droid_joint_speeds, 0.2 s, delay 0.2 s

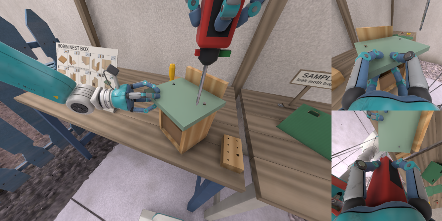R joints 96 29 -69 104 -80 92 -1, 354 -9 1238, 0 1 -100, 10 -99 -1, 34, tips 0 -24 122, 22 0 122, 0 23 122, -26 0 122. L joints 57 51 -105 92 -127 -46 -37, 425 103 1046, 27 -96 -1, -68 -20 70, 17, tips 0 18 122, 19 0 122, 0 -13 123, -13 0 122. Torso joints 642. Base. Head 12 42. Camera 158 18 1243, 73 16 -67, 21 -98 0

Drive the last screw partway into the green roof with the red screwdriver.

[0.04, -0.34, -0.02, -0.96, -0.10, 0.01, -1.30, 0.85, 0.000, 0.000, 0.000, 0.000, 0.000, 0.000, 0.000, 0.000, 0.000, 0.000, 0.000, 0.000, 0.00, 0.00, 0.00, 0.00, 0.00, 0.00, 0.00, 0.98, 0.000, 0.000, 0.000, 0.000, 0.000, 0.000, 0.000, 0.000, 0.000, 0.000, 0.000, 0.000, 0.000, 0.000, 0.000, 0.00, 0.00, 0.00]
